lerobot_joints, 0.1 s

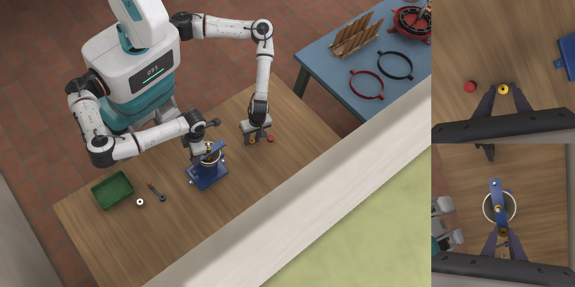R joints 107 23 -99 98 -75 86 10, 433 -60 208, 0 0 -100, 90 -44 0, 26. L joints 96 42 -123 94 -87 61 27, 473 250 14, 0 0 -100, -39 -92 0, 43. Torso joints 339. Base. Camera 942 -531 1546, -32 37 -87, 70 71 4
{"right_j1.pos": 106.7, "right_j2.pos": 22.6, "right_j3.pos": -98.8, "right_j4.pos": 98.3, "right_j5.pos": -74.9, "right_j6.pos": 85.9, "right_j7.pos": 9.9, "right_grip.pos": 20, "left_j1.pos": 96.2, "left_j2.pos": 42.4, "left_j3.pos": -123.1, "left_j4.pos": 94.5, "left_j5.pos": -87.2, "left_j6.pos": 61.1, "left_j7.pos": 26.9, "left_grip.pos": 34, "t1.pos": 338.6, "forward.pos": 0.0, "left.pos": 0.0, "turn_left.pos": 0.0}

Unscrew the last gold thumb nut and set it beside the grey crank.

{"right_j1.pos": 105.7, "right_j2.pos": 22.5, "right_j3.pos": -97.1, "right_j4.pos": 98.2, "right_j5.pos": -75.8, "right_j6.pos": 87.3, "right_j7.pos": -18.7, "right_grip.pos": 0, "left_j1.pos": 96.3, "left_j2.pos": 42.5, "left_j3.pos": -123.1, "left_j4.pos": 94.5, "left_j5.pos": -87.2, "left_j6.pos": 61.2, "left_j7.pos": 26.9, "left_grip.pos": 34, "t1.pos": 338.2, "forward.pos": 0.0, "left.pos": 0.0, "turn_left.pos": 0.0}
